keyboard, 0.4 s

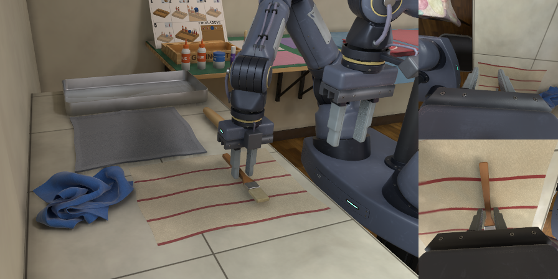R 89 450 757, 0 100 1, 93 0 36, 24. L 244 282 601, 0 100 0, -93 0 -37, 45. Base. Camera 480, 2 44 90, 100 -3 0

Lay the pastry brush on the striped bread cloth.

R> d1 f10 s1 x6
